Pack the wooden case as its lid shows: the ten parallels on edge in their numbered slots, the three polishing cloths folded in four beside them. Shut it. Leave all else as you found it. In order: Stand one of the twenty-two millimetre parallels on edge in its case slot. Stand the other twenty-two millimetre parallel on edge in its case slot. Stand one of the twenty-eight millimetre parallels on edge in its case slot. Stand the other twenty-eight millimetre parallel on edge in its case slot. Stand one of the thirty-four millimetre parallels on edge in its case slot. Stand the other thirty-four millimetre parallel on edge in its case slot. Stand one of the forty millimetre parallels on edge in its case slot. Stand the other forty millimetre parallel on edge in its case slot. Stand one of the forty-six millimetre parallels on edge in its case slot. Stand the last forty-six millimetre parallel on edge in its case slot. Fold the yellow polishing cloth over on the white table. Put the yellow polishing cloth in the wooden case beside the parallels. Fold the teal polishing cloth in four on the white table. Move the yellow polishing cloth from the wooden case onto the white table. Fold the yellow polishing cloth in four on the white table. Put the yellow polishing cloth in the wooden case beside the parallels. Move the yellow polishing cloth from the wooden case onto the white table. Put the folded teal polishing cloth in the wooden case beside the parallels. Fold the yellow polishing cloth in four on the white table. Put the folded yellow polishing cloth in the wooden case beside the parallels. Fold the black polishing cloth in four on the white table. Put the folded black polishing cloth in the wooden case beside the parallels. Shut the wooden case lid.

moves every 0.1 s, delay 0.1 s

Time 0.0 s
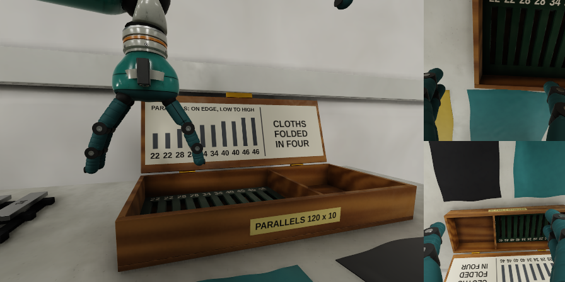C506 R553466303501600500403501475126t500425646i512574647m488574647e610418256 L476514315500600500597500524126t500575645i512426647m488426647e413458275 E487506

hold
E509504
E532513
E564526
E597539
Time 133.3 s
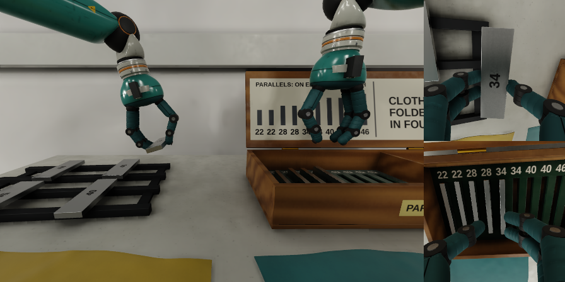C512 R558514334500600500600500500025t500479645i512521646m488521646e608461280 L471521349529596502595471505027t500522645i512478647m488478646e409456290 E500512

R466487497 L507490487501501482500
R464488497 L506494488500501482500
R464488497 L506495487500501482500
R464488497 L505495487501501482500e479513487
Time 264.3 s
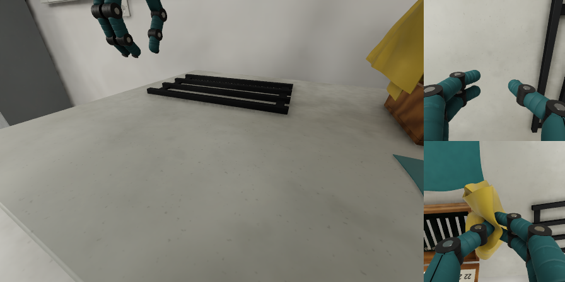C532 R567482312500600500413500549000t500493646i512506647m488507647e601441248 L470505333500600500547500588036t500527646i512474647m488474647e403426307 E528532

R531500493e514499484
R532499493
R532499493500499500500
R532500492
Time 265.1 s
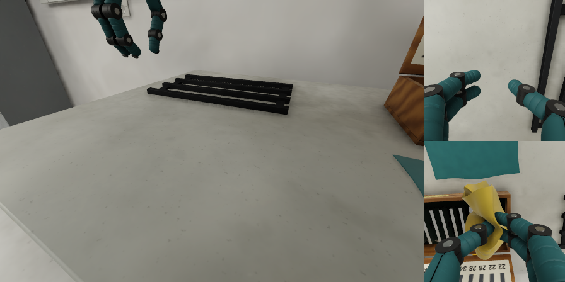C532 R595482305500600500412500548000t500493646i512506647m488507647e612442235 L470505333500600500547500588036t500527646i512474647m488474647e403426307 E528532

R532499493500499499500e507498487
R531499493e506498488
R529499493e505499490
R524499495
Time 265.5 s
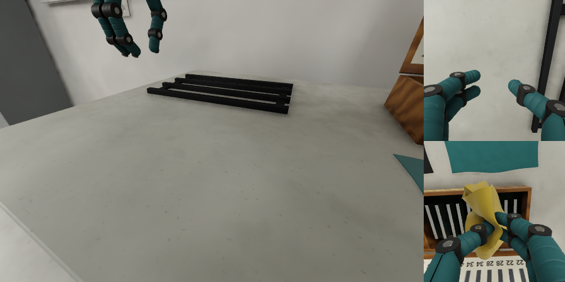C532 R609482301500600500412500547000t500493646i512506647m488507647e615442230 L470504333500600500547500588036t500527646i512474647m488474647e403426307 E528532

R518500496500500500500
R511500497
R506500499
hold
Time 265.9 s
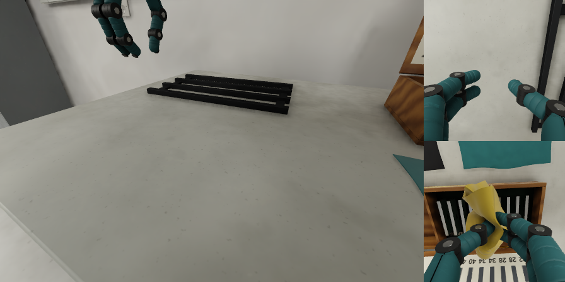C532 R617482299500600500412500547000t500493646i512506647m488507647e616442227 L470504333500600500547500588036t500527646i512474647m488474647e403426307 E528532

hold
hold
hold
B500497500
B501494500
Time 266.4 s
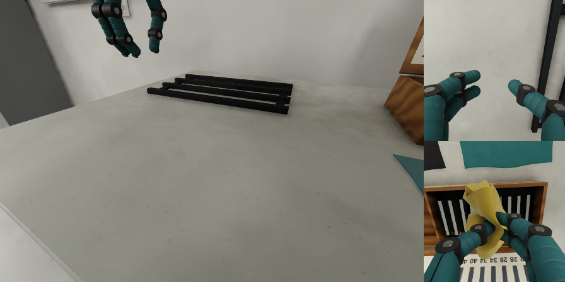C532 R618482299500600500412500547000t500493646i512506647m488507647e616442228 L470504333500600500547500588036t500527646i512474647m488474647e403426307 E528532

B502490500
B503486500
B503482500
B504479500
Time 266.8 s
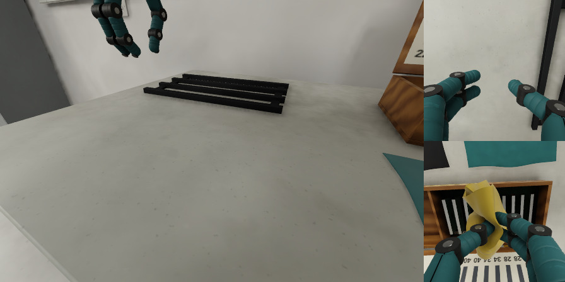C532 R619484299500600500412501547000t500493646i512506647m488507647e617444227 L471506332501600500548500588036t500527646i512474647m488474647e404428307 E528532

B505476500
B505473500
B505470500
B506468500
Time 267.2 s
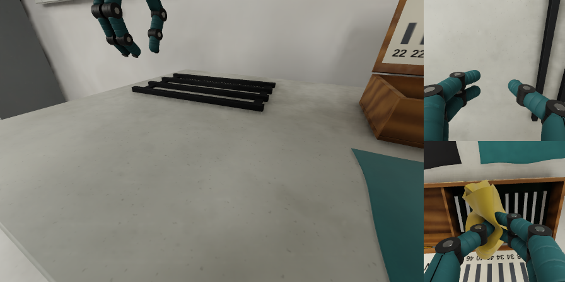C532 R621482299500600500412501547000t500493646i512506647m488507647e619443228 L473505333500600500548500588036t500527646i512474647m488474647e406427308 E528532

B506466500
B506465500
B507463500
B507463500
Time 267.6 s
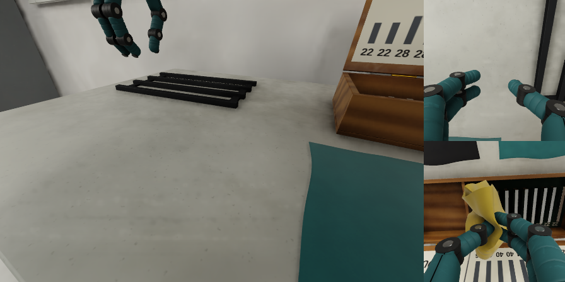C532 R618481298500600500412500547000t500493646i512506647m488507647e617442227 L470504332500600500547500588036t500527646i512474647m488474647e403425306 E528532

B507462500
B507462500
B507462500
B507463500
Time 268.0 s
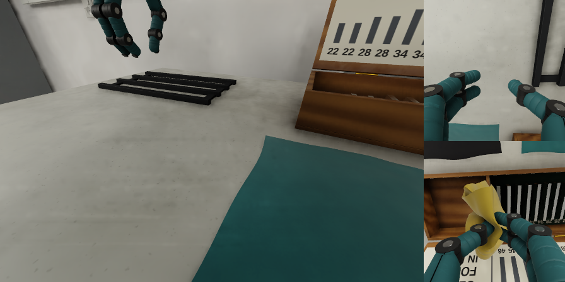C532 R621485299500600500412500548000t500493646i512506647m488507647e618445227 L473507334500600500548500588036t500527646i512474647m488474647e406429309 E528532

B507465500
B506467500
L499500500500499500500 B506468500
B505470500
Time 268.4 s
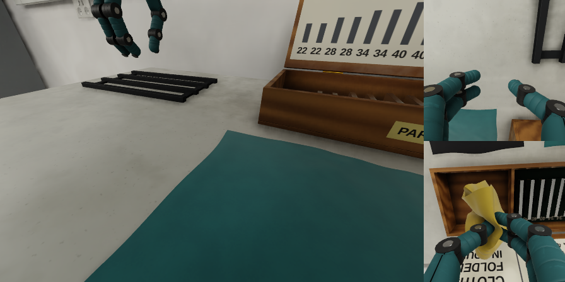C532 R621482301500600500411500546000t500493646i512506647m488507647e620443229 L472505332500600500546500589036t500527646i512474647m488474647e406426305 E528532

B505472500
B504476500
B504479500
B504482500
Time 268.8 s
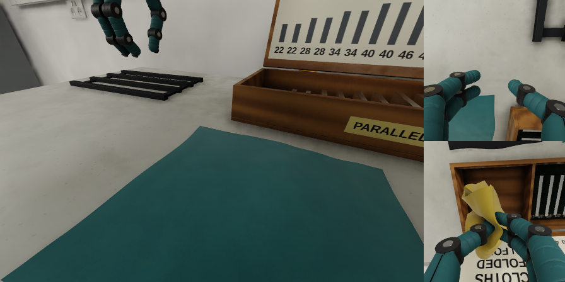C531 R619481304500600500412500547000t500493646i512506647m488507647e617442232 L470504337500600500546500589036t500527646i512474647m488474647e403425311 E528532

B503486500
B502489500
B501493500
hold
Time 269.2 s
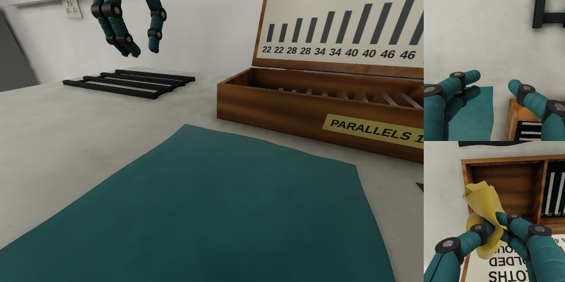C532 R619482300500600500412500547000t500493646i512506647m488507647e617442228 L471504333500600500546500589036t500527646i512474647m488474647e403426307 E528532

hold
hold
hold
L501500500
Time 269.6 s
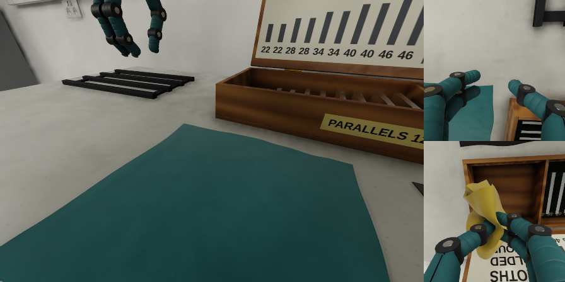C532 R618482300500600500412500547000t500493646i512506647m488507647e617442228 L470504333500600500546500589036t500527646i512474647m488474647e403426307 E528532

hold
hold
hold
E498500
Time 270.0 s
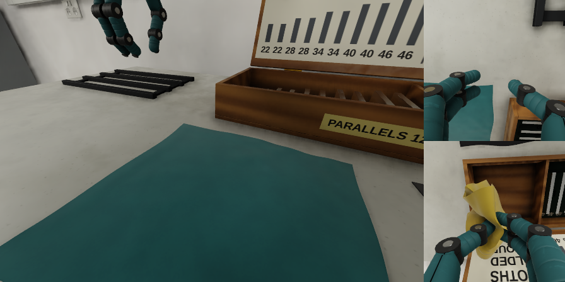C532 R618482300500600500412500547000t500493646i512506647m488507647e617442228 L470504333500600500546500589036t500527646i512474647m488474647e403426307 E528532

E483496
E455490
E421482
E391476
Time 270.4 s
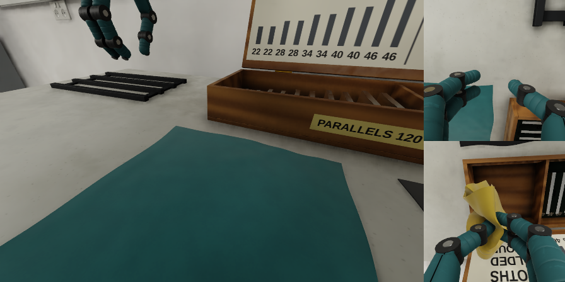C532 R616483305500600500410500543000t500493646i512506647m488507647e617444233 L466506332500600500543500590036t500527646i512474647m488474647e401427303 E524531

E372471
E368470
E379473
E403478
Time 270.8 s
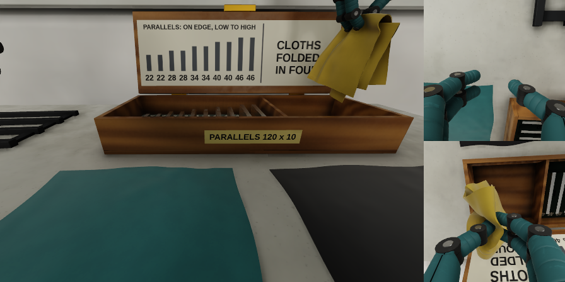C525 R569482345500600500400500499000t500493646i512506647m488507647e602442282 L424504304500600500498500600036t500527646i512474647m488474647e377426249 E495525

E438486
hold
hold
hold
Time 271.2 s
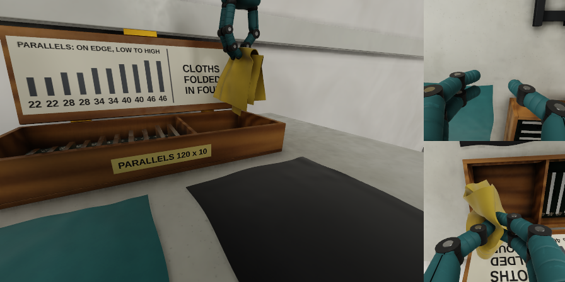C521 R519487364500600500409500459000t500493646i512506647m488507647e574448319 L401510268500600500459500591036t500527646i512474647m488474647e380431199 E476520

hold
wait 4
R500501500
R499503499
R498508498
